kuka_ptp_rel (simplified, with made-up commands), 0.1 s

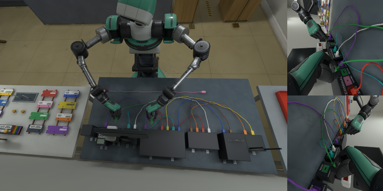R joints 111 46 -108 83 117 -26 -82, 703 -143 97, 70 -1 -72, 2 100 0, 4, tips 16 34 124, 16 61 125, 7 45 63, -10 43 56, -22 42 51. L joints 112 41 -109 84 108 -24 -69, 702 99 97, 70 2 -72, -3 100 0, 4, tips 15 -33 124, 16 -59 125, 6 -45 63, -10 -43 56, -22 -42 51. Torso joints 169. Base. Camera 908 132 939, -41 -11 -91, -7 99 -8

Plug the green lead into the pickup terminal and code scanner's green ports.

R: PTP_REL {A1 -0.34, A2 0.13, A3 0.39, A4 -0.12, A5 0.39, A6 -0.22, A7 -0.75}
R: GRIP(0.0)
R: SET_thumb({thumb_x -0.1, thumb_y -2.9, thumb_z 1.0})
R: SET_index({index_x -1.1, index_y 1.9, index_z 1.1})
L: PTP_REL {A1 -0.05, A2 -0.25, A3 0.05, A4 -0.26, A5 0.05, A6 -0.05, A7 -0.03}
L: GRIP(0.0)
L: SET_thumb({thumb_x -0.7, thumb_y 2.8, thumb_z 0.9})
L: SET_index({index_x -0.6, index_y -2.1, index_z 1.1})
